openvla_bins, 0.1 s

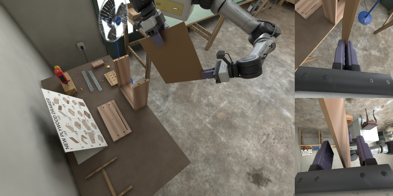R 65 -264 605, 53 66 53, 43 -75 50, 50. L 278 -115 652, -72 4 69, 43 -76 50, 4. Base. Camera 1700, 5 -53 -85

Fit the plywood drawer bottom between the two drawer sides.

128 128 128 128 128 128 27 128 128 128 128 128 128 0 128 128 128
